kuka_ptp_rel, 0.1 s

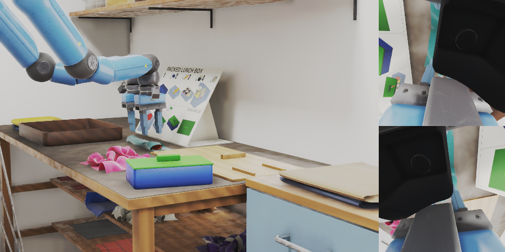R joints -23 36 58 -1 -92 -61, 610 4 62, 5 -1 -100, 99 -10 5, 40. L joints -10 31 67 0 -94 -86, 622 121 60, 5 -1 -100, -99 10 -5, 33. Torso joints 687. Base. Camera -421 -1776 344, 55 83 -13, 83 -55 -1

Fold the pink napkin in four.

R: PTP_REL {A1 1.02, A2 -2.50, A3 5.36, A4 -0.01, A5 -2.87, A6 -0.61}
R: GRIP(45.0)
L: PTP_REL {A1 -1.21, A2 -1.75, A3 3.98, A4 -0.38, A5 -1.74, A6 1.53}
L: GRIP(41.7)
